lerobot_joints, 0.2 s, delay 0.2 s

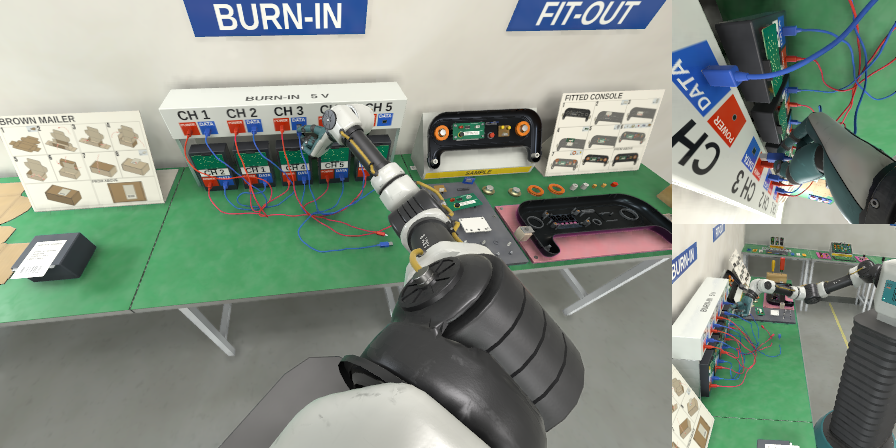R joints 30 48 73 64 -59 159, 619 -559 235, 99 12 -2, -3 7 -100, 2, tips 13 33 124, 16 55 126, 7 45 64, -10 43 56, -22 42 51. Torso joints 370. Base. Head -49 49. Camera 54 -65 688, 42 -49 -76, -75 -66 2
{"j1.pos": 30.2, "j2.pos": 48.0, "j3.pos": 73.2, "j4.pos": 63.9, "j5.pos": -59.3, "j6.pos": 159.0, "grip.pos": 2, "thumb_x.pos": 12.9, "thumb_y.pos": 33.2, "thumb_z.pos": 124.3, "index_x.pos": 16.4, "index_y.pos": 55.4, "index_z.pos": 126.1, "middle_x.pos": 6.6, "middle_y.pos": 45.0, "middle_z.pos": 63.5, "ring_x.pos": -10.3, "ring_y.pos": 43.2, "ring_z.pos": 55.9, "little_x.pos": -22.2, "little_y.pos": 41.6, "little_z.pos": 50.8, "t1.pos": 370.3, "forward.pos": 0.0, "left.pos": 0.0, "turn_left.pos": 0.0, "pan.pos": -48.8, "tilt.pos": 48.6}

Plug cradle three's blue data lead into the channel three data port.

{"j1.pos": 37.7, "j2.pos": 46.2, "j3.pos": 65.1, "j4.pos": 64.8, "j5.pos": -65.7, "j6.pos": 159.9, "grip.pos": 0, "thumb_x.pos": 12.9, "thumb_y.pos": 41.2, "thumb_z.pos": 122.3, "index_x.pos": 17.5, "index_y.pos": 46.5, "index_z.pos": 122.2, "middle_x.pos": 6.6, "middle_y.pos": 45.0, "middle_z.pos": 63.6, "ring_x.pos": -10.6, "ring_y.pos": 42.7, "ring_z.pos": 56.4, "little_x.pos": -21.2, "little_y.pos": 40.7, "little_z.pos": 51.6, "t1.pos": 370.3, "forward.pos": 0.0, "left.pos": 0.0, "turn_left.pos": 0.0, "pan.pos": -48.7, "tilt.pos": 48.6}
